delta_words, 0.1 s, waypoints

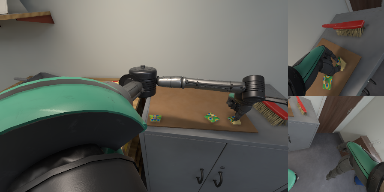R 397 154 -206, 0 100 -1, 87 1 50, 96, tips 15 -12 123, 21 106 124, 4 106 125, -13 107 122, -28 104 102. L 373 415 373, -1 100 0, -59 -1 -81, 8, tips 15 -31 125, 15 -64 126, 6 -43 74, -10 -40 66, -22 -39 59. Base. Head 60 35. Camera 1358, -4 60 80, 100 7 0

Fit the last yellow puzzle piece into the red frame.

R left 1 up 1 tipaway 0t500500500i500500500r500500500 L down 10 tipaway 0 close 7t500494500i500505500m500500500r500500500l500500500 B499500500 E500500
